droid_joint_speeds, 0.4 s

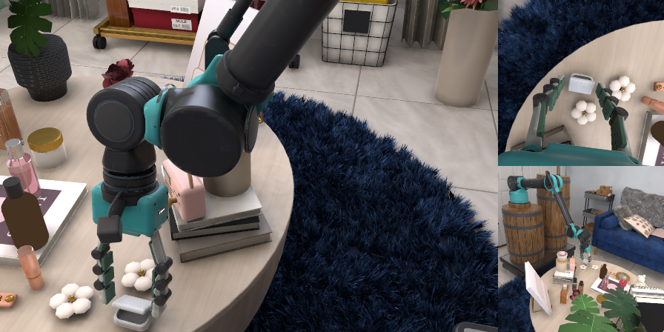R joints -91 83 147 16 89 94, 133 718 46, -26 1 -96, 6 100 0, 64. Camera -276 447 606, 78 20 -60, 24 -97 -1

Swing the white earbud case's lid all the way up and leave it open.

[-0.26, 0.00, -0.08, -0.74, 0.07, 0.25, 0.45]
